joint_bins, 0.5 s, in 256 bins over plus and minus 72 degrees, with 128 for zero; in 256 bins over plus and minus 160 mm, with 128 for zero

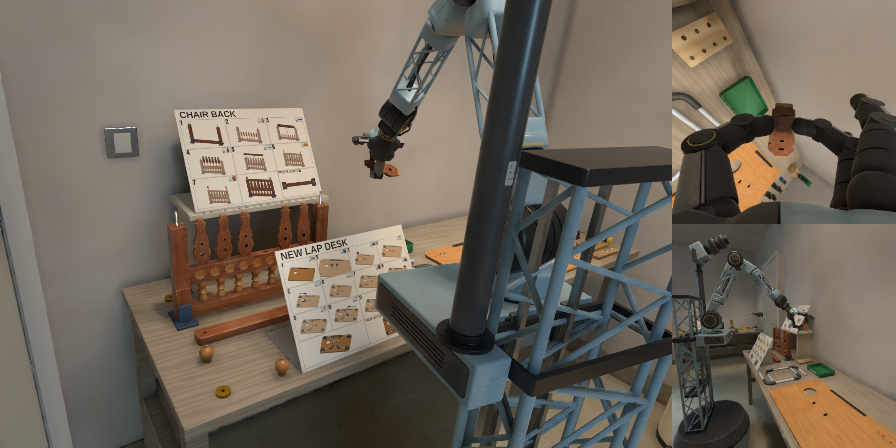R joints 0 21 -5 117 57 -4 -46, 812 -78 1121, 69 -14 -71, 67 -22 71, 20, tips 0 -24 157, 30 95 176, 0 19 159, -30 95 176. Torso joints 534. Base. Camera -519 640 1469, 85 -38 -35, -39 -92 6

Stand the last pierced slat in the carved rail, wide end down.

145 118 168 145 117 102 186 9 128 128 128 128 128 128 128 128 128 128 128 128 128 128 128 128
